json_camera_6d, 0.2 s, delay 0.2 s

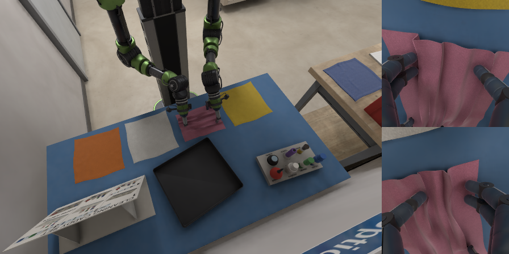R -39 -44 1046, 3 46 89, -21 -86 46, 55, tips 0 -37 145, 12 36 146, -12 35 146. L 128 -76 1057, 3 47 88, 38 81 -44, 83, tips 0 51 146, 12 -49 147, -12 -48 147. Base. Camera 1738, -3 -47 -88
{"right": {"position": [-0.039, -0.044, 1.046], "rotation": [-0.978, 0.194, -0.073, -0.206, -0.865, 0.458], "gripper": 0.055, "thumb": [0.000, -0.037, 0.145], "index": [0.012, 0.036, 0.146], "middle": [-0.012, 0.035, 0.146]}, "left": {"position": [0.128, -0.076, 1.057], "rotation": [0.924, -0.350, 0.155, 0.382, 0.812, -0.441], "gripper": 0.083, "thumb": [0.000, 0.051, 0.146], "index": [0.012, -0.049, 0.147], "middle": [-0.012, -0.048, 0.147]}, "base": [0.000, 0.000, 0.000]}

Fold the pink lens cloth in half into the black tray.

{"right": {"position": [-0.039, -0.046, 1.045], "rotation": [-0.977, 0.205, -0.056, -0.201, -0.801, 0.563], "gripper": 0.057, "thumb": [0.000, -0.037, 0.146], "index": [0.012, 0.035, 0.146], "middle": [-0.012, 0.037, 0.147]}, "left": {"position": [0.127, -0.080, 1.056], "rotation": [0.925, -0.349, 0.153, 0.373, 0.749, -0.547], "gripper": 0.087, "thumb": [0.000, 0.052, 0.146], "index": [0.012, -0.050, 0.147], "middle": [-0.012, -0.052, 0.147]}, "base": [0.000, 0.000, 0.000]}
